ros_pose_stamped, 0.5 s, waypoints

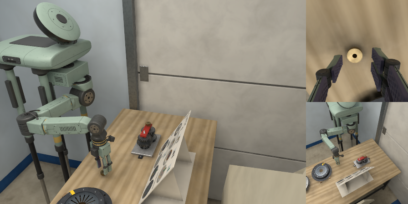R 531 -315 52, 0 0 -100, 96 -29 -1, 49. Base. Camera 1111 -1110 925, -32 82 -48, 93 36 -2
pose: {position: {x: 0.5310, y: -0.3148, z: 0.0517}, orientation: {x: -0.803, y: -0.596, z: 0.001, w: 0.003}}
gripper: {position: 0.0487}
base: {forward: 0.0000, left: 0.0000, turn_left: 0.000}

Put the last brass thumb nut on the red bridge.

pose: {position: {x: 0.5273, y: -0.3138, z: 0.0249}, orientation: {x: -0.807, y: -0.590, z: 0.003, w: -0.001}}
gripper: {position: 0.0172}
base: {forward: 0.0001, left: 0.0000, turn_left: 0.000}
